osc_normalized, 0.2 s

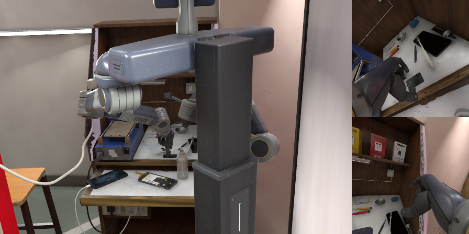R 337 -280 1024, 63 -38 -68, 15 -80 58, 47, tips 15 4 124, 15 89 125, 6 43 74, -10 40 66, -22 39 60. L 408 -194 816, 0 0 -100, -71 70 0, 26, tips 16 -18 106, 16 -75 108, 7 -44 74, -10 -41 64, -21 -39 59. Camera -769 680 1524, 74 -58 -35, -63 -78 -5

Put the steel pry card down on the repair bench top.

[0.000, 0.000, 0.000, 0.000, 0.000, 0.000, 0.02, 0.000, 0.000, 0.000, 0.000, 0.000, 0.000, 0.000, 0.000, 0.000, 0.000, 0.000, 0.000, 0.000, 0.000, 0.000, 0.015, 0.071, 0.151, -0.035, -0.070, -0.001, 0.46, 0.000, 0.000, 0.000, 0.000, 0.000, 0.000, 0.000, 0.000, 0.000, 0.000, 0.007, 0.005, 0.000, 0.000, 0.000]
